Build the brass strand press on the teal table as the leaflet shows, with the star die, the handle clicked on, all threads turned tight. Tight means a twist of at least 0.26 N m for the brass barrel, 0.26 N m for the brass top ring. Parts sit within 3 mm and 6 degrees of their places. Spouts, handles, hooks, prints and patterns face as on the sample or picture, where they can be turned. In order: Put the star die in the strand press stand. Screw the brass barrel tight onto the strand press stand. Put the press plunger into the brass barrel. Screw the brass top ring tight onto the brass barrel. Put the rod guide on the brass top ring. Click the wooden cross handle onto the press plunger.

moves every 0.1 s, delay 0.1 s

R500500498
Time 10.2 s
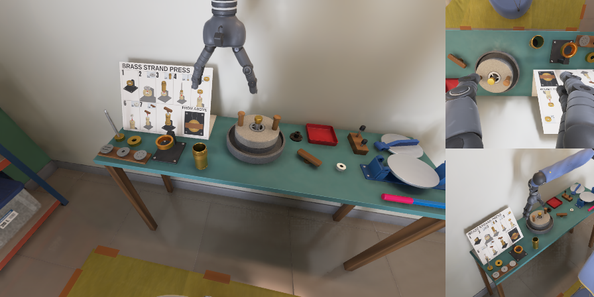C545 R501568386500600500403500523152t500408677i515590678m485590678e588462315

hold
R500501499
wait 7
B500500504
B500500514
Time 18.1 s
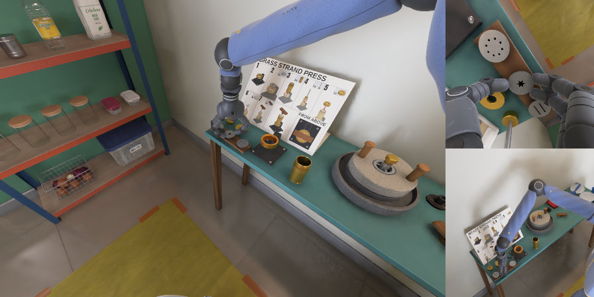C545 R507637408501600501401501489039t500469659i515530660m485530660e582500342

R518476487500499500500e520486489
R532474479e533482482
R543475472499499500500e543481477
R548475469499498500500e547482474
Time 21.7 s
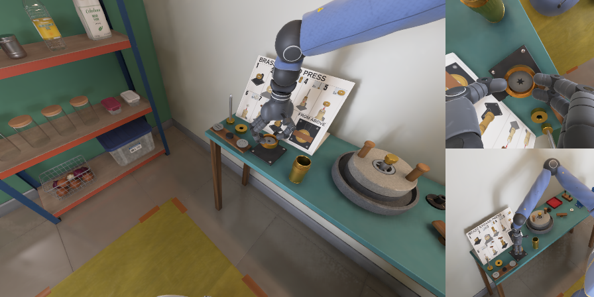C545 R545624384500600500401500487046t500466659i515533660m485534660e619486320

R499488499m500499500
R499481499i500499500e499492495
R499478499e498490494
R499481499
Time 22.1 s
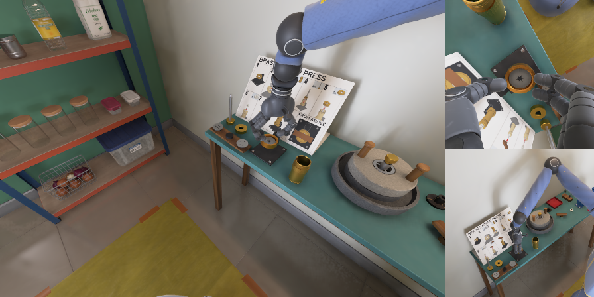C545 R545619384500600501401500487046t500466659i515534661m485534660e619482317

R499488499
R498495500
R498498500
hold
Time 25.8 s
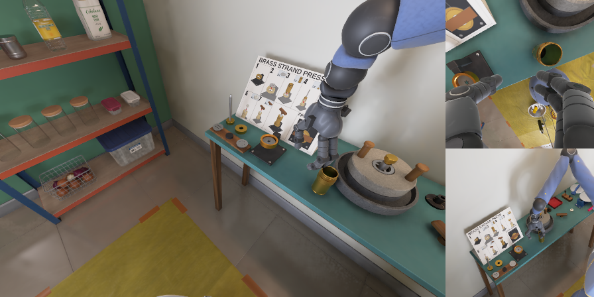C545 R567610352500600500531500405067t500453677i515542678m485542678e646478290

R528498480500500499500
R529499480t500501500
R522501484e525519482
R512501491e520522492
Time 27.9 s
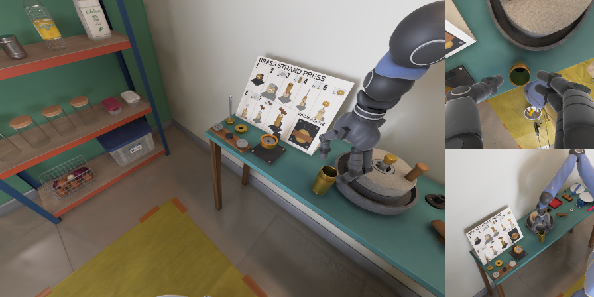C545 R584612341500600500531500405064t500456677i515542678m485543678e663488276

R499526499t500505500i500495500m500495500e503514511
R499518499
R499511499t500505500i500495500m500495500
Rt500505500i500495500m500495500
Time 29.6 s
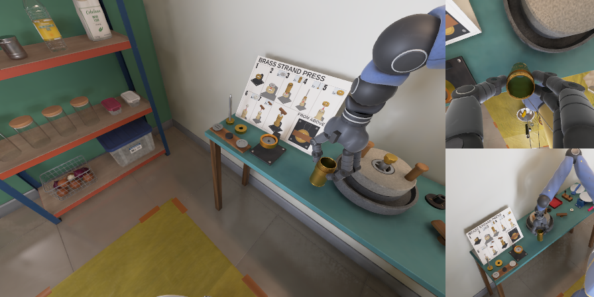C545 R579614346500600500550500413045t500466676i515532678m485533678e660489281

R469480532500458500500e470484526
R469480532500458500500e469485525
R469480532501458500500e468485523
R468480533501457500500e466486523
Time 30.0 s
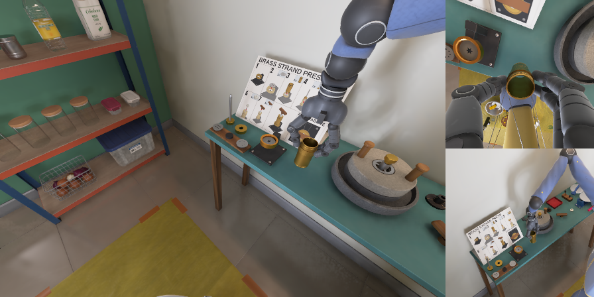C545 R567606360500600500591500459045t500466676i515532678m485533678e646480292

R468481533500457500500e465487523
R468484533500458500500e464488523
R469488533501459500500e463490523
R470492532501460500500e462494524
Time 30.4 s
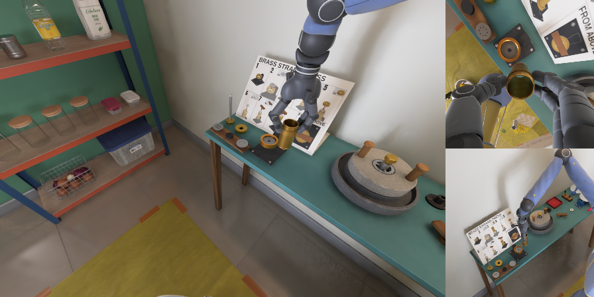C545 R553599375500600499597500522045t500466676i515532678m485533678e629472301

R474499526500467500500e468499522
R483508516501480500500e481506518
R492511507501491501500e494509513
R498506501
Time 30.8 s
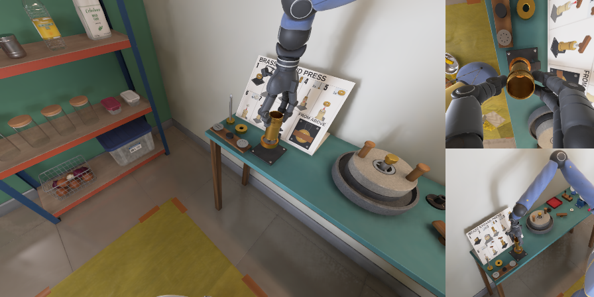C545 R545600385500600500580500559045t500466676i515532678m485533678e616469308

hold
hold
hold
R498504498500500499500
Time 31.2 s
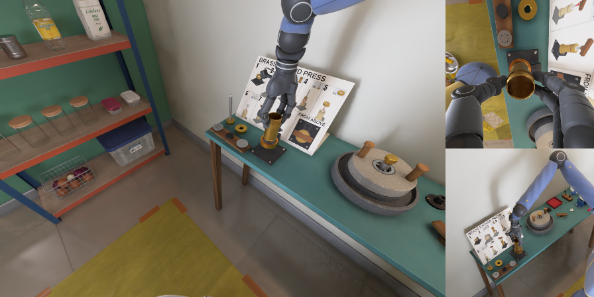C545 R544601385499600500580501560045t500466676i515532678m485533678e616470309

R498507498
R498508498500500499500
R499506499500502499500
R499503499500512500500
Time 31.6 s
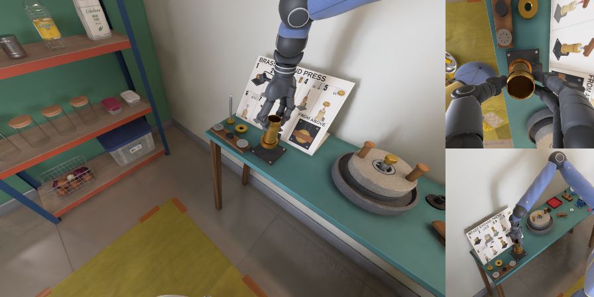C545 R544604385500600500580500560045t500466676i515533678m485533678e615471311

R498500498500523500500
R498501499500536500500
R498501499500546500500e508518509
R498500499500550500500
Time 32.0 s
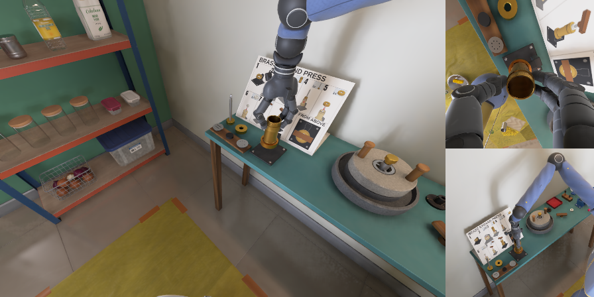C545 R544604385501600500597499522045t500466676i515533678m485533678e617474312

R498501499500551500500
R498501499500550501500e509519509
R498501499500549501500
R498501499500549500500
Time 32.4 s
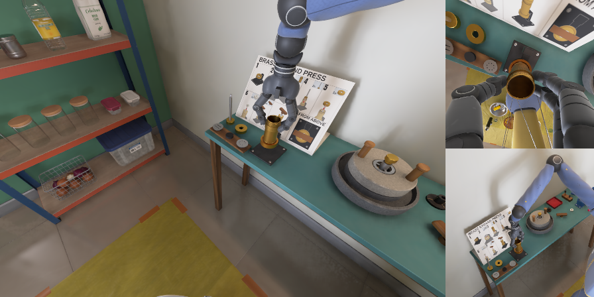C545 R544604385500600500587500450045t500466676i515533678m485533678e621480314

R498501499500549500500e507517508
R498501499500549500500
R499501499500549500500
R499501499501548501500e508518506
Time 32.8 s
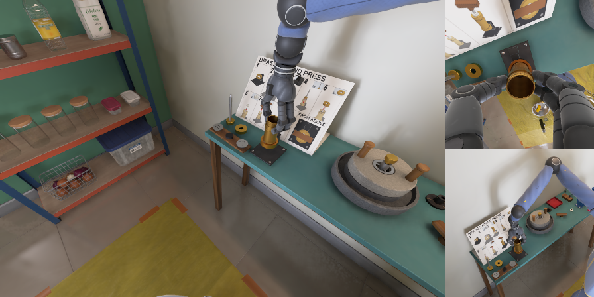C545 R544604385500600499531499405045t500466676i515533678m485533678e624486317

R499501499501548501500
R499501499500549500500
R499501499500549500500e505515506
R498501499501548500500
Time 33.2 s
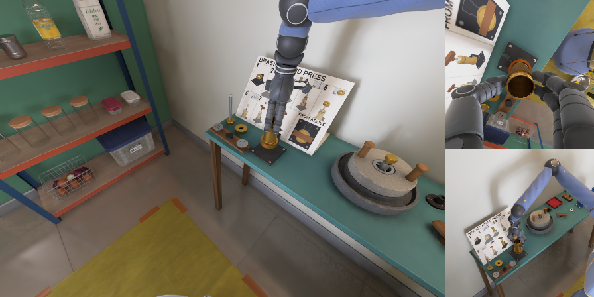C545 R545604385500600499459499409045t500466676i515533678m485533678e628492318

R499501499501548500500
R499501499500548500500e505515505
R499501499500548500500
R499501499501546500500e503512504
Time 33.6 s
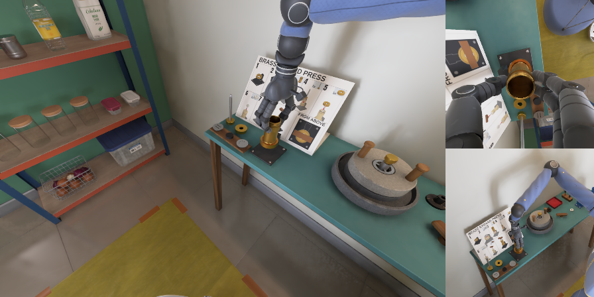C545 R545604385499600499409499458045t500466676i515533678m485533678e630497319

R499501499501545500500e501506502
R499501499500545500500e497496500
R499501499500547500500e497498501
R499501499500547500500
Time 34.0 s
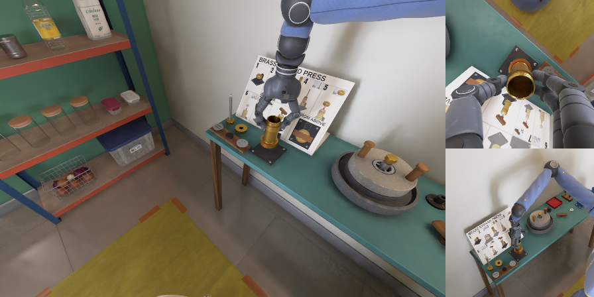C545 R545604385499600500404499526045t500466676i515533678m485533678e631498319

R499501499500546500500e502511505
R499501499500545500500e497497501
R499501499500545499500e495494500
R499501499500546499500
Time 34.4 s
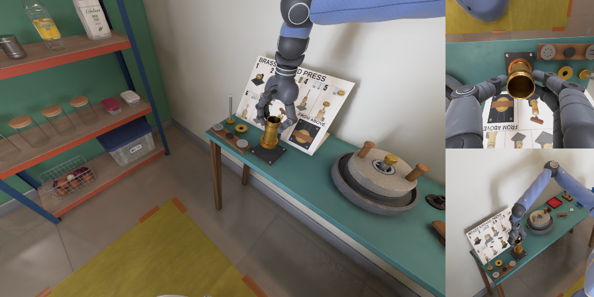C545 R545604385499600500443499582045t500466676i515533678m485533678e631498319

R499500499500545500500e501507503
R499501499500538500500e496493499
R499502498500528500500t500519495i500484496m500484496e492483496
R499501498500516500500t500505499i500496499m500496499e491484497
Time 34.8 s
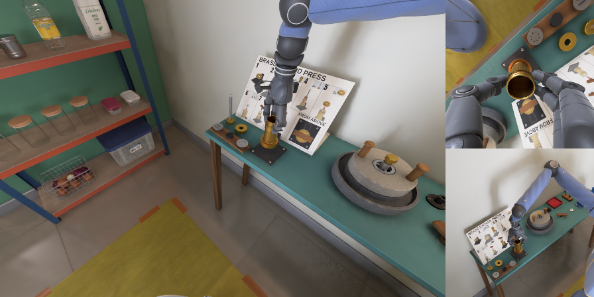C545 R544604385500600500500500600045t500466676i515533678m485533678e630496319

R499501499500506500500t500499500i500501500m500501500
Rt500497500i500502500m500502500
Rt500497500i500503500m500503500
Rt500495500i500505500m500505500
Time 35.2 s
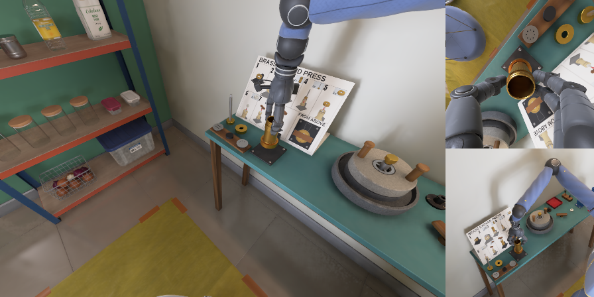C545 R544605385500600500510500599050t500463676i515535678m485535678e628491318

Rt500495500i500505500
R499500499500499499500t500497500i500503500e497500502
R499500499500494499500m500501500e497499501
R498500499500486500500
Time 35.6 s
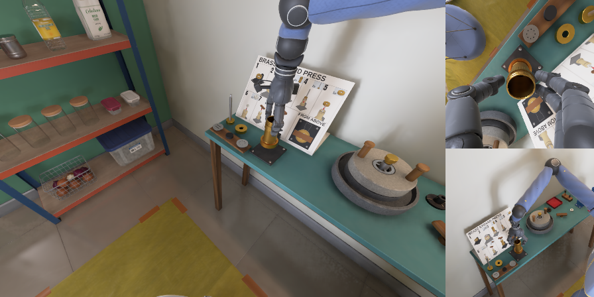C545 R545605385500600500508500600059t500459676i515540678m485540678e627490318

R499501499500472500500e498497500
R500500499500460500500
R499500499500454500500e495492498
R499501500500453500500
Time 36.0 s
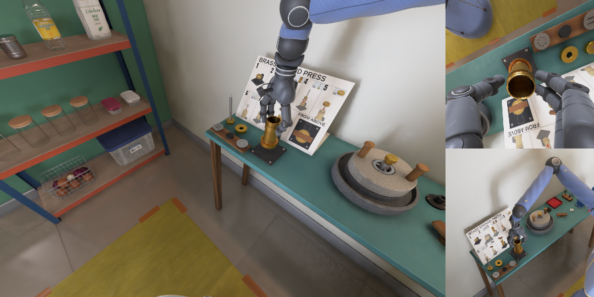C545 R545605384500600500462500593059t500459676i515540678m485540678e626488316

R499500500500452499500
R499500500500453499500e493492499
R498500500500453500500
R498500500500452500500e492490499
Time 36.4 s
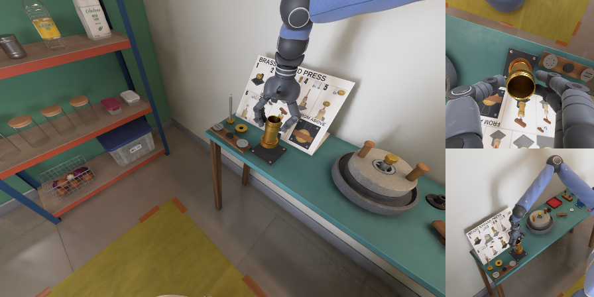C545 R545605385500600500411500545059t500459676i515540678m485540678e624482315

R499500500500451500500
R499500500500451500500e490491499
R498500500500450500500
R498500499500450499500e488490500
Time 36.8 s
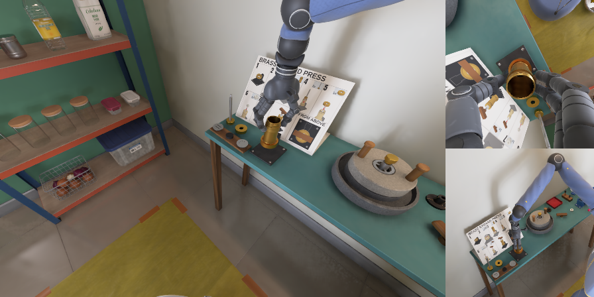C545 R545605385499600499404499473059t500459676i515540678m485540678e620477313

R498500499501451499500
R498500499500451500500e487490499
R499501499500450500500
R498500500500450500500e486490500
